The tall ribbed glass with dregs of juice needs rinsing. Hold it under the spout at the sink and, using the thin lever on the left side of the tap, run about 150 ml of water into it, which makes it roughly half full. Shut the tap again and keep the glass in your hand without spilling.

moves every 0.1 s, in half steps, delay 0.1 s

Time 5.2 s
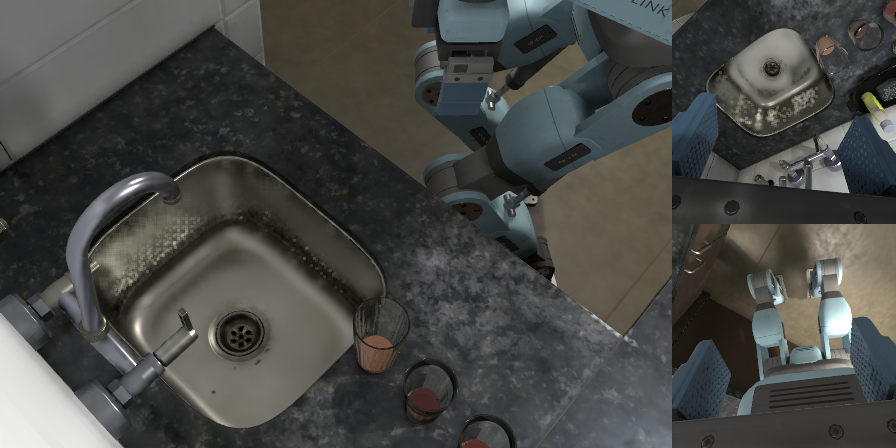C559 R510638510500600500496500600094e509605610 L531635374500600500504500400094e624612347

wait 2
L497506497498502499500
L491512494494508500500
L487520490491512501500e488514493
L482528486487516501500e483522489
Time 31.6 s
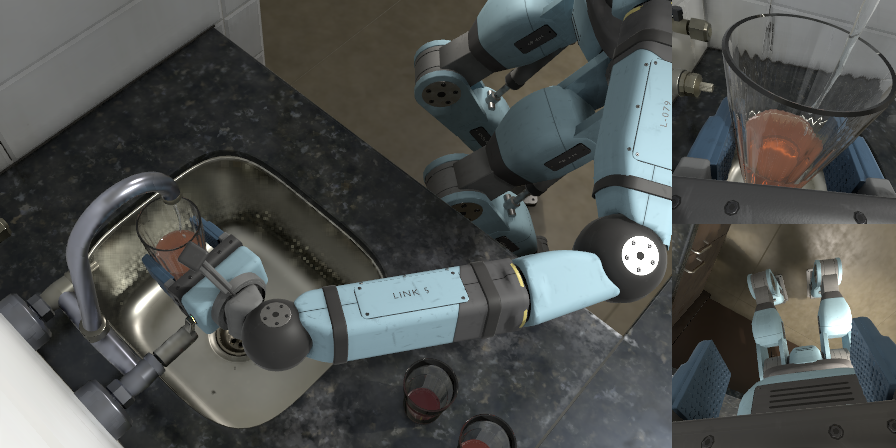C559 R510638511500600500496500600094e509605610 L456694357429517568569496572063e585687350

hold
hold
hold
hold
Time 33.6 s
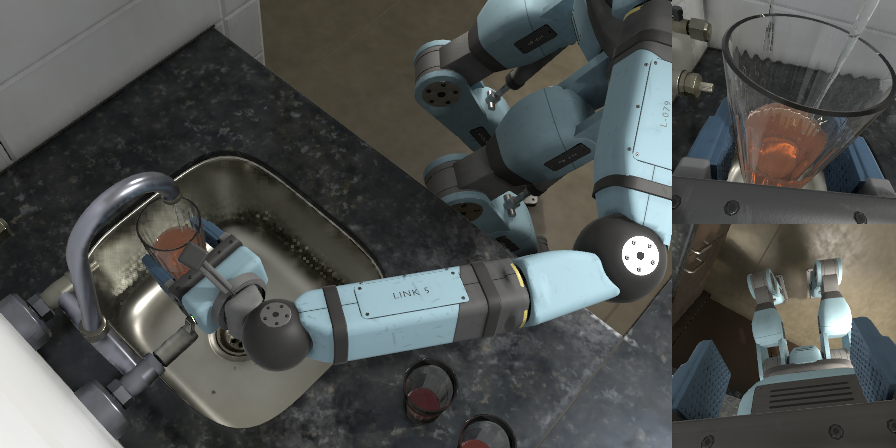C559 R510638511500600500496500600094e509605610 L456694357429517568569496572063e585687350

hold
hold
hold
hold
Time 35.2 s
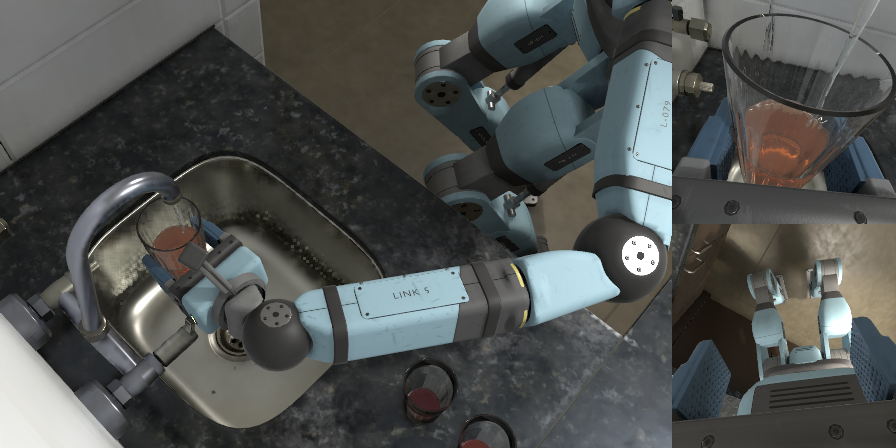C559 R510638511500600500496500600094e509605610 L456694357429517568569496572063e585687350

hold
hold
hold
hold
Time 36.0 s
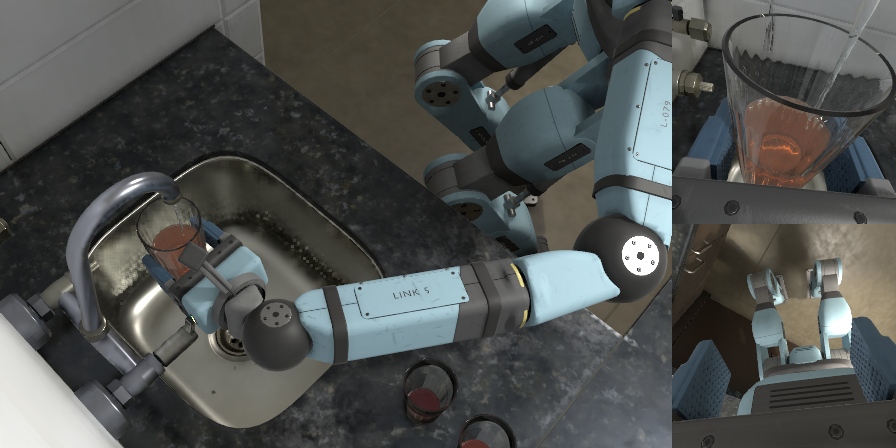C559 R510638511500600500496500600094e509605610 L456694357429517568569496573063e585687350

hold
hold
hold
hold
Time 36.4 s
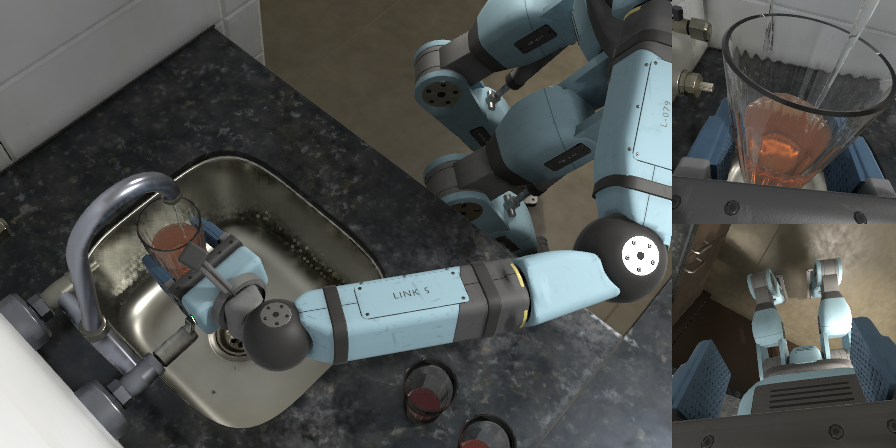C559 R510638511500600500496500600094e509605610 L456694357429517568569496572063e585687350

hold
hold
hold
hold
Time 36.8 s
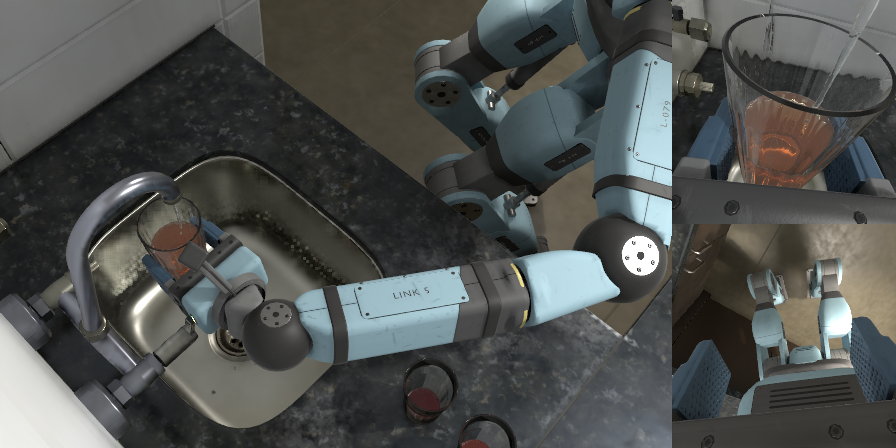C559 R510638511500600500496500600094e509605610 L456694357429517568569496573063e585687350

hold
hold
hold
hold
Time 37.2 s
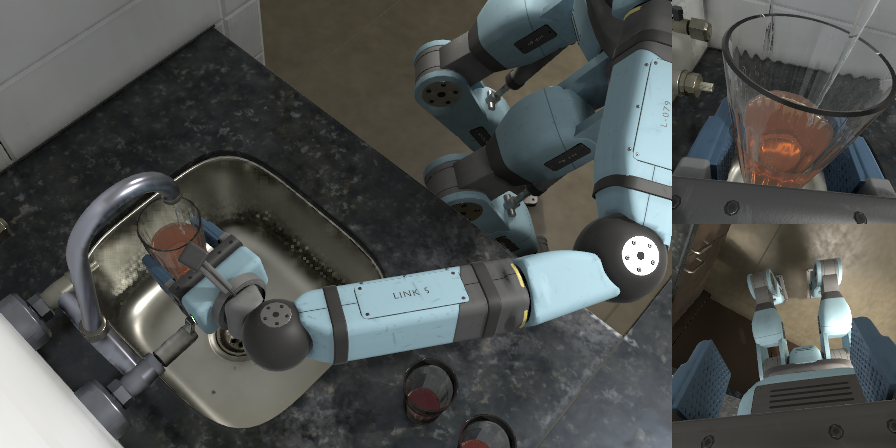C559 R510638511500600500496500600094e509605610 L456694357429517568569496573063e585687350

hold
hold
hold
hold
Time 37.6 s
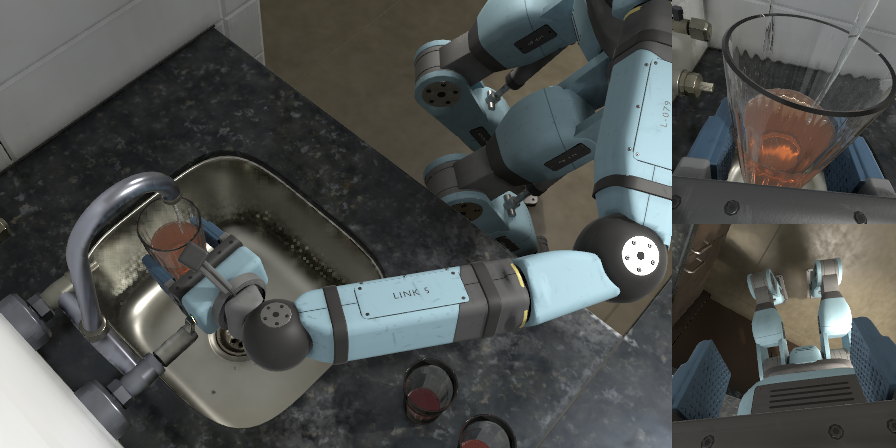C559 R510638511500600500496500600094e509605610 L456694357429517568569496573063e585687350

hold
hold
hold
hold
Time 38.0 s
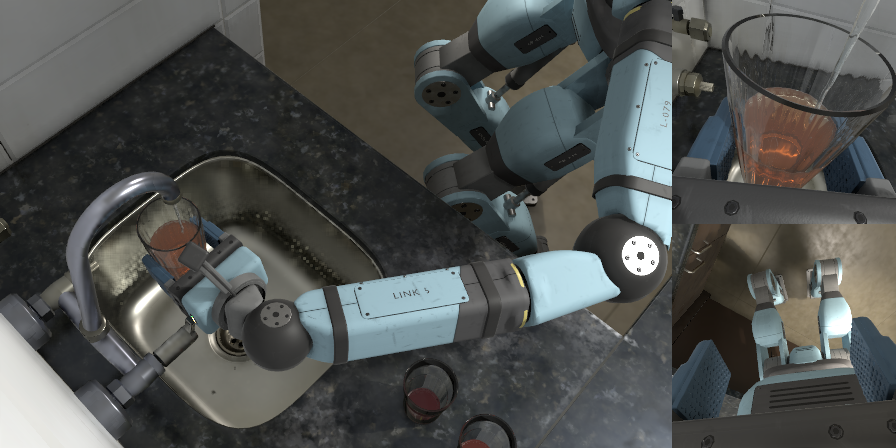C559 R510638511500600500496500600094e509605610 L456694357429517568569496573063e585687350

hold
hold
hold
L493502484
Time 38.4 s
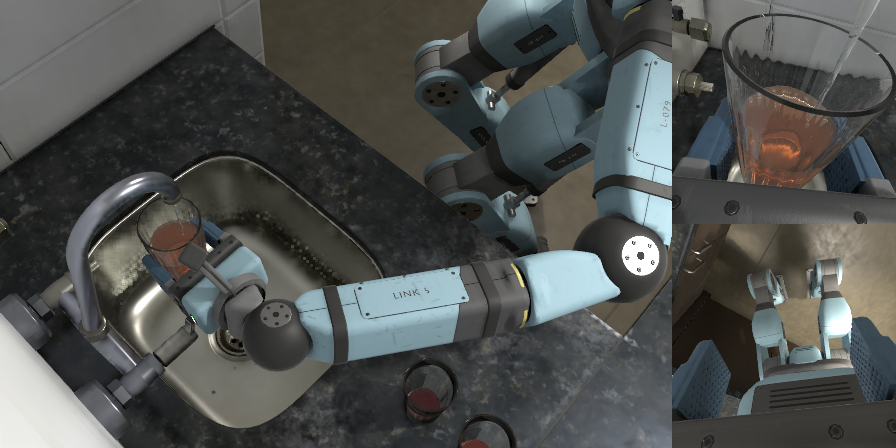C559 R510638511500600500496500600094e509605610 L456694357429517568569496573063e585687350

L487500489
L483500495
L480500501
L477498508
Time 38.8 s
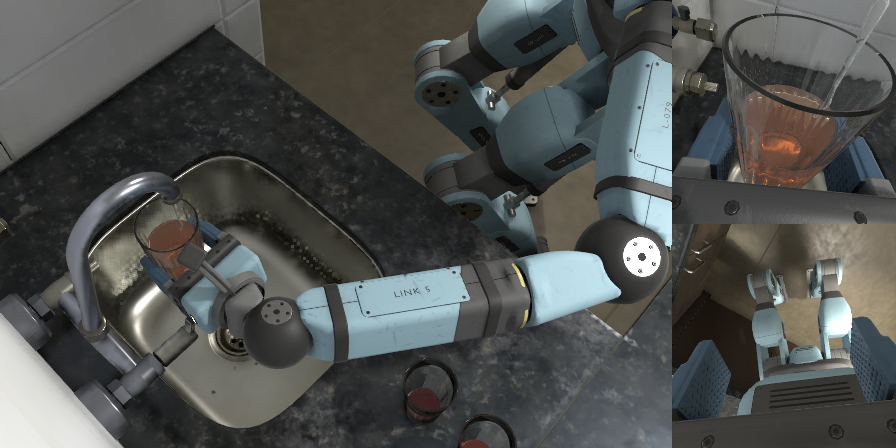C559 R511638511500600500496500600094e509605610 L455694356427517566566496575063e585687350

L475498509
L476498508
L478500506
L481500505
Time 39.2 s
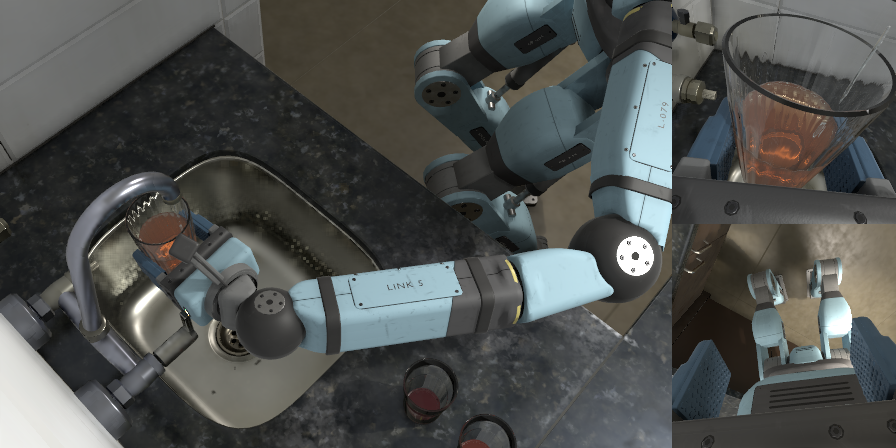C559 R511638511500600500497500600094e509605610 L452693359426517565566496575063e584688350

L481500505
hold
hold
hold
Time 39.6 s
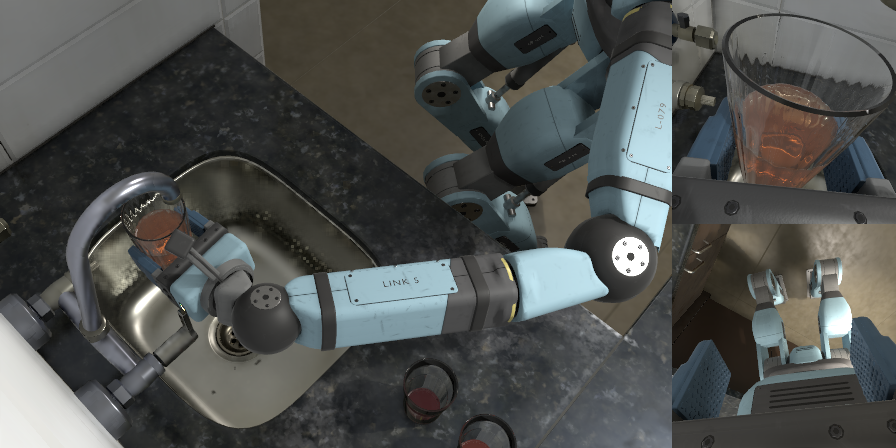C559 R511638511500600500496500600094e509605610 L451693360426517565565496576063e583688351

hold
L493502506
L502502512
L508500514
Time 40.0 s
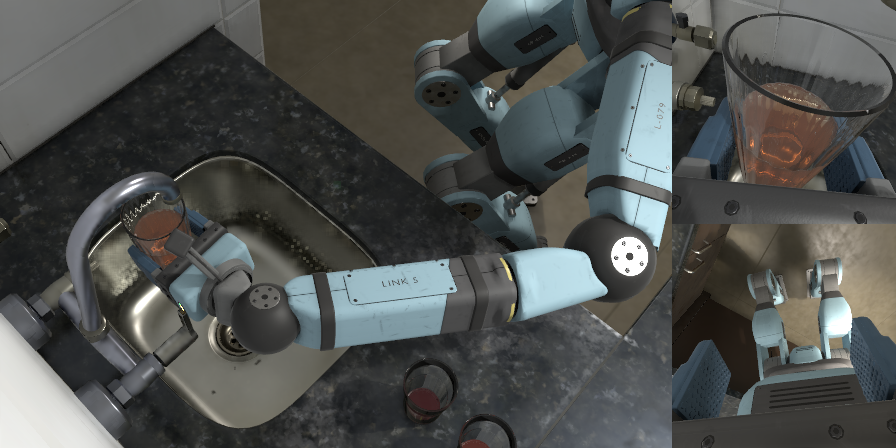C559 R511638511500600500496500600094e509605610 L451693360427517566566496575063e583688351

L516498515
L522498520
L526498521
L522498520
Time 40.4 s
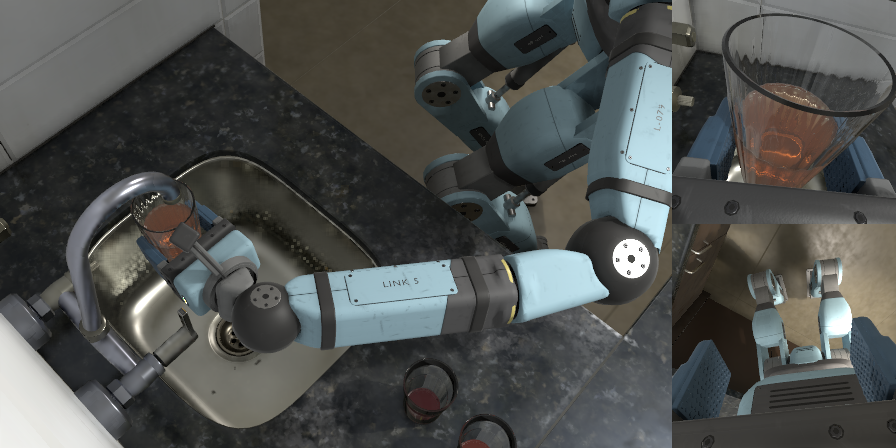C559 R510638510500600500497500600094e509605610 L454694363431517570571496571063e585688350

L517500517
L509500510
L503498503
hold
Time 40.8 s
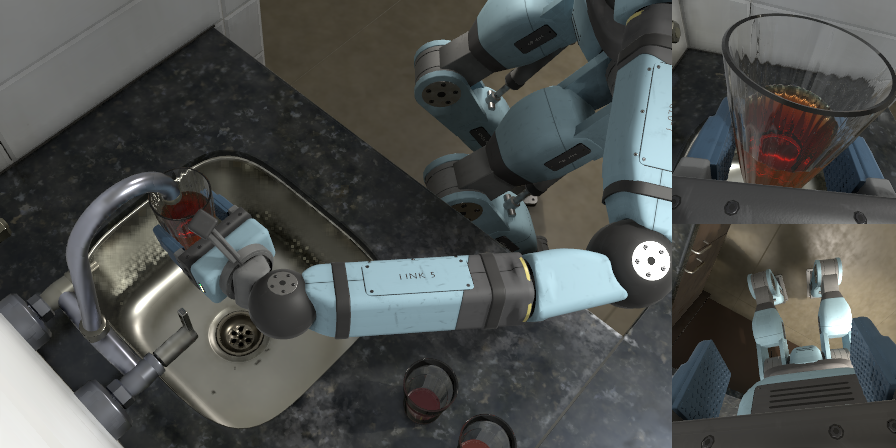C559 R510638510500600500496500600094e509605610 L458694367431517570571496571063e589687349

hold
hold
L502498501
hold
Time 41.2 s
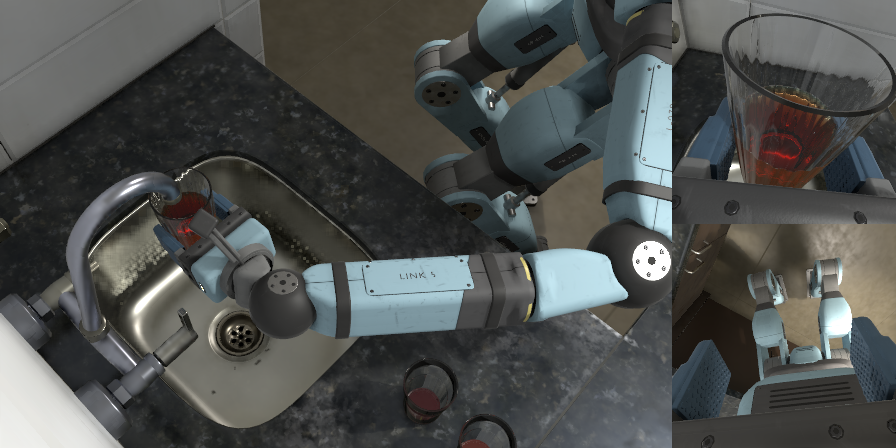C559 R510638510500600500496500600094e509605610 L458694367431517570571496571063e589687349

hold
hold
hold
hold
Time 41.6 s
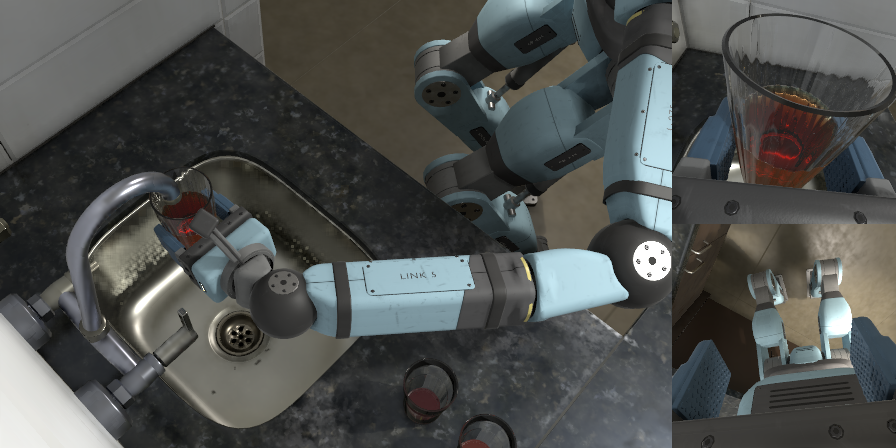C559 R510638510500600500496500600094e509605610 L458694367431517570571496571063e589687349

hold
hold
hold
hold
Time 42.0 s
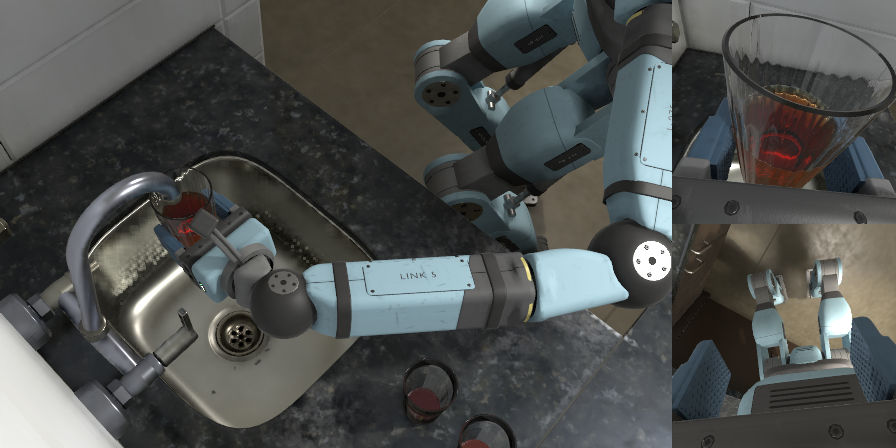C559 R510638510500600500496500600094e509605610 L458694367431517570571496571063e589687349

hold
hold
hold
hold
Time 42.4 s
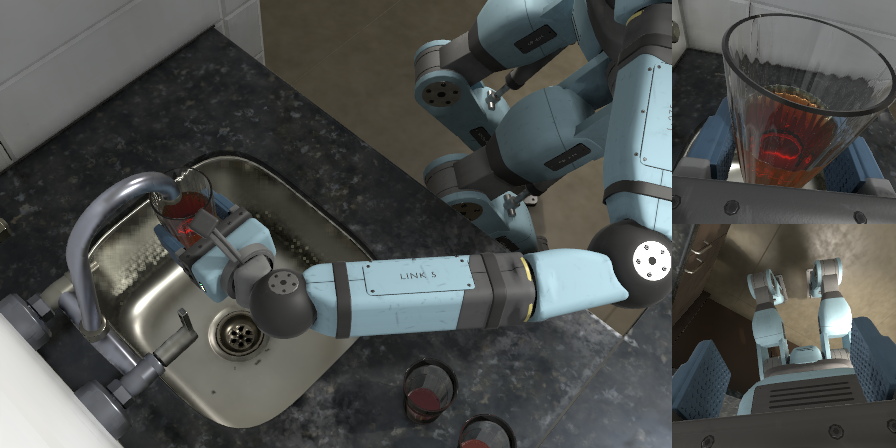C559 R510638510500600500497500600094e509605610 L458694367431517570571496571063e589687349

done
